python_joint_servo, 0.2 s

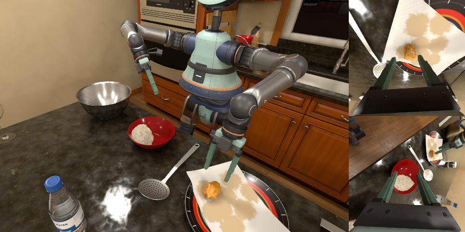R joints 107 35 -100 98 -61 51 -86, 472 2 193, 11 64 -76, 58 58 57, 54. L joints 109 48 -123 65 108 -64 15, 590 397 90, 26 -3 -96, -4 100 -4, 61. Torso joints 388. Camera 1008 558 576, -64 -53 -55, -66 75 4
right.servo_j([1.865, 0.607, -1.739, 1.705, -1.063, 0.883, -1.504])
right.gripper.move(0.054)
left.servo_j([1.900, 0.844, -2.142, 1.142, 1.876, -1.113, 0.259])
left.gripper.move(0.061)
torso.move(0.388)

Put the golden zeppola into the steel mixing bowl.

right.servo_j([1.864, 0.607, -1.739, 1.704, -1.061, 0.884, -1.505])
left.servo_j([1.890, 0.828, -2.154, 1.121, 1.853, -1.107, 0.298])
left.gripper.move(0.064)
